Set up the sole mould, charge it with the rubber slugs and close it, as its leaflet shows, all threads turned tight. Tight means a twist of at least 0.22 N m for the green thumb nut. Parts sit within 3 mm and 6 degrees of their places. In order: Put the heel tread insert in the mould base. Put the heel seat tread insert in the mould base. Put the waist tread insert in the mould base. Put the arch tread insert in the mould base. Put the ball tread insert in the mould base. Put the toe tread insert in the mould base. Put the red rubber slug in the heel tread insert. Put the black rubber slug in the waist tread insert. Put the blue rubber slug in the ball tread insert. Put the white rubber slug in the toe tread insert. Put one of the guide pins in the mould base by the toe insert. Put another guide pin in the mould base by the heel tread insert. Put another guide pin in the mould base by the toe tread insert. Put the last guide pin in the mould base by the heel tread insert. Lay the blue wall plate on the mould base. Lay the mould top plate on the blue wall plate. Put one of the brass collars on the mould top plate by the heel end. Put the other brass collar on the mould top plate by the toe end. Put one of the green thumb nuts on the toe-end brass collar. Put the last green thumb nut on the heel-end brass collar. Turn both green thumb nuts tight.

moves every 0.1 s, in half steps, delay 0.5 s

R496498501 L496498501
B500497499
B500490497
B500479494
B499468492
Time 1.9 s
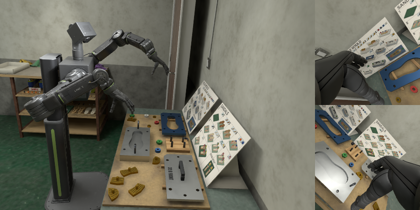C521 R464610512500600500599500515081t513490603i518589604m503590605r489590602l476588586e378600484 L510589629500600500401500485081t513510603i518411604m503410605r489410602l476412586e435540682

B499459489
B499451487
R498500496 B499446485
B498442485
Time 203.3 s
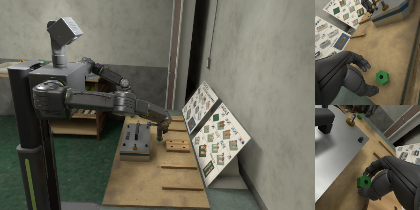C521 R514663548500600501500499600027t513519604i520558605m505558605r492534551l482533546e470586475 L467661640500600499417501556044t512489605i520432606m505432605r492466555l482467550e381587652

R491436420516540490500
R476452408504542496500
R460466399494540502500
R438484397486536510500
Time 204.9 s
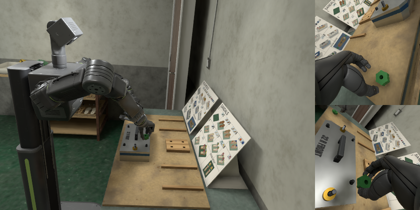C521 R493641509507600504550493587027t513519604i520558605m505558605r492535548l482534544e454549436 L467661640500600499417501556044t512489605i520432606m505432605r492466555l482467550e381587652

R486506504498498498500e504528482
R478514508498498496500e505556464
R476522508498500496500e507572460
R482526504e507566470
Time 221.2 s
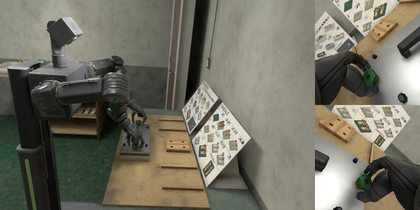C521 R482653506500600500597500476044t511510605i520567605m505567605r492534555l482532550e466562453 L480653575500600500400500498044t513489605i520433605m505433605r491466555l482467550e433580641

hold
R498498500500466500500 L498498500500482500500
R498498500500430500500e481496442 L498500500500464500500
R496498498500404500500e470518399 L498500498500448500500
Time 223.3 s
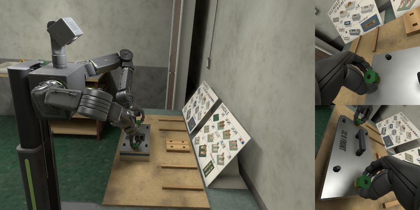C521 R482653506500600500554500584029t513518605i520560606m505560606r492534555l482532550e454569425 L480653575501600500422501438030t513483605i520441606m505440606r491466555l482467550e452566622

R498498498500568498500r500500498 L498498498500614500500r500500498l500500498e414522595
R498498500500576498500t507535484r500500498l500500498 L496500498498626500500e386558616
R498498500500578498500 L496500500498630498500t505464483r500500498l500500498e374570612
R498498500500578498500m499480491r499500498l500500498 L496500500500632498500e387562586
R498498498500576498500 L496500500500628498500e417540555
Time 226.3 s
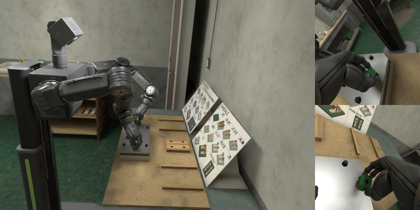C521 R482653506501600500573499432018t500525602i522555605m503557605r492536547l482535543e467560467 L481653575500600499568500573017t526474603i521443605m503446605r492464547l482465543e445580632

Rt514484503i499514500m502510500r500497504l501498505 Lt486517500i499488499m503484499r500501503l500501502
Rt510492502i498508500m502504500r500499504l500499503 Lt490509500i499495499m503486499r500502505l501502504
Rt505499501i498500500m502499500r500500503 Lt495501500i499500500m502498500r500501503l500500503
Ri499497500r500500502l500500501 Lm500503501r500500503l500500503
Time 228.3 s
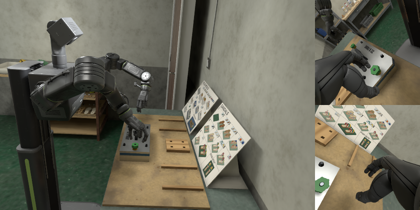C521 R486632486499600500598501482047t512509605i520569605m505569605r492534556l482533550e447547428 L482636589500600500514500599047t513491604i520431605m505431605r492466555l482467550e425575645

hold
L498494504500492500500
hold
hold
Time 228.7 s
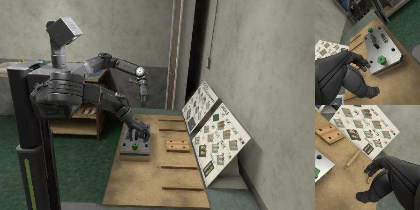C521 R487629478500600500600500502047t512509605i520569605m505569605r492534556l482533550e437553414 L484631599500600500469500595047t513491604i520431605m505431605r492466555l482467550e412577650

hold
hold
hold
hold
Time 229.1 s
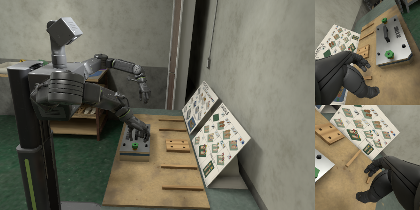C521 R487629478500600500600500502047t512509605i520569605m505569605r492534556l482533550e437553414 L485629603500600500448500586047t513491604i520431605m505431605r492466555l482467550e406578652

L498500496
hold
hold
hold
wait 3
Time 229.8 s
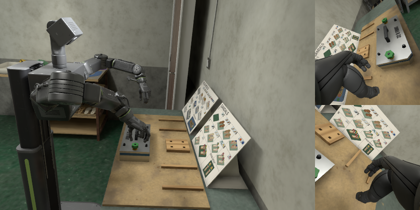C521 R487629478500600500600500502047t512509605i520569605m505569605r492534556l482533550e437553414 L485629603500600500448500586047t513491604i520431605m505431605r492466555l482467550e406579652

hold
hold
hold
hold
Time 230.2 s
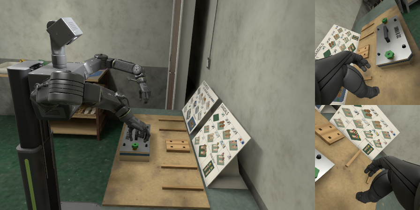C521 R487629478500600499600500502047t512509605i520569605m505569605r492534556l482533550e437553414 L485629603500600500448500586047t513491604i520431605m505431605r492466555l482467550e406578652

hold
hold
hold
hold
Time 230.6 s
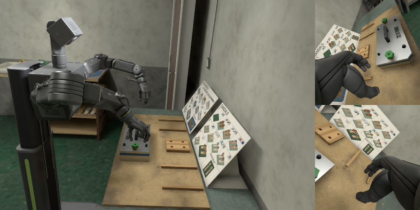C521 R487629478500600500600500502047t512509605i520569605m505569605r492534556l482533550e437553414 L485629603500600500449500586047t513491604i520431605m505431605r492466555l482467550e406578652

done
